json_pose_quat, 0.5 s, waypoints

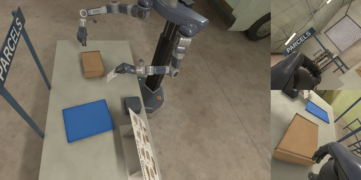R 513 -441 144, 0 0 -100, 66 75 0, 30, tips 15 24 124, 24 69 126, 6 70 125, -10 40 66, -21 39 59. L 541 36 227, 64 -46 -61, -48 39 -79, 0, tips 15 -41 123, 23 -52 125, 6 -52 125, -10 -43 56, -22 -42 51. Base. Camera 1079 629 1117, -48 -35 -80, -73 67 15
{"right": {"position": [0.513, -0.441, 0.144], "rotation": [0.001, -0.353, -0.936, -0.001], "gripper": 0.030, "thumb": [0.015, 0.024, 0.124], "index": [0.024, 0.069, 0.126], "middle": [0.006, 0.070, 0.125], "ring": [-0.010, 0.040, 0.066], "little": [-0.021, 0.039, 0.059]}, "left": {"position": [0.541, 0.036, 0.227], "rotation": [0.208, -0.396, 0.806, -0.388], "gripper": 0.000, "thumb": [0.015, -0.041, 0.123], "index": [0.023, -0.052, 0.125], "middle": [0.006, -0.052, 0.125], "ring": [-0.010, -0.043, 0.056], "little": [-0.022, -0.042, 0.051]}, "base": [0.000, 0.000, 0.000]}

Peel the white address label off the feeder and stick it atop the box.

{"right": {"middle": [0.007, 0.070, 0.125], "ring": [-0.010, 0.040, 0.067]}, "left": {"position": [0.528, -0.072, 0.222], "rotation": [0.231, -0.417, 0.790, -0.386], "thumb": [0.016, -0.052, 0.120], "index": [0.022, -0.045, 0.123], "middle": [0.006, -0.046, 0.122], "ring": [-0.010, -0.044, 0.056], "little": [-0.021, -0.042, 0.050]}}
